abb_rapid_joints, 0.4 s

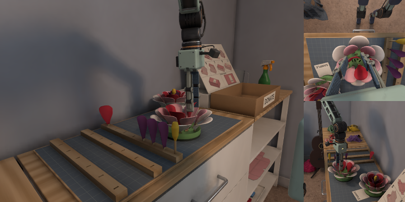R joints -14 47 -51 109 45 49 104, 444 -199 927, -4 -1 -100, -25 97 0, 49. Torso joints 415. Base. Camera 75 369 1108, 69 -68 -25, -71 -70 -3
MoveAbsJ [-13.7,46.9,-50.7,108.8,45.5,49.5,104.4], vmax, fine, tool0;
g_MoveTo 48.7;
Set_torso [415.0];
Set_base [0.0,0.0,0.0];

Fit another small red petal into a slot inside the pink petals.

MoveAbsJ [-14.3,44.6,-48.2,115.5,50.6,39.6,99.7], vmax, fine, tool0;
g_MoveTo 48.0;
Set_base [-0.1,0.0,0.0];
